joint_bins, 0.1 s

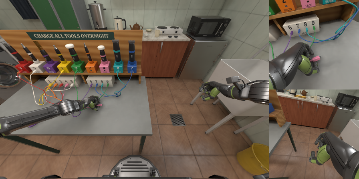R joints -9 127 -23 119 50 0 103, 439 -373 166, 16 43 -89, 96 -26 4, 16, tips 17 25 107, 17 69 108, 7 43 74, -10 40 66, -21 39 59. L joints 62 71 -93 110 34 -25 88, 477 257 -1, 10 -46 -88, -99 -14 -3, 16, tips 18 -25 107, 17 -69 108, 6 -44 74, -10 -40 66, -21 -39 59. Torso joints 387. Base. Head 0 46. Camera 102 0 557, 70 0 -72, 0 -100 0

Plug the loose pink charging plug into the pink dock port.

128 128 128 128 128 128 128 42 128 128 128 128 128 128 128 128 128 128 128 128 128 128 128 126 128 130 129 124 125 133 43 128 128 128 128 128 128 128 128 128 128 128 128 128 128 128 128 128 128 128 128 128
